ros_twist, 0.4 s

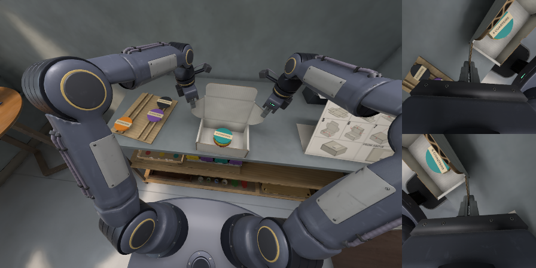R 500 -203 183, 9 12 -99, 85 -53 2, 2. L 518 102 183, 9 -13 -99, -90 -43 -2, 2. Base. Head 7 54. Camera 45 8 636, 58 7 -81, 12 -99 0

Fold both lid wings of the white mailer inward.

right_twist: {linear: {x: -0.055, y: 0.071, z: -0.003}, angular: {x: 0.04, y: -0.04, z: -1.62}}
right_gripper: {position: 0.000}
left_twist: {linear: {x: -0.065, y: -0.063, z: -0.003}, angular: {x: -0.06, y: -0.02, z: 1.64}}
left_gripper: {position: 0.000}
cmd_vel: {linear: {x: 0.000, y: 0.000}, angular: {z: 0.000}}
head: {pan: 0.00, tilt: 0.00}
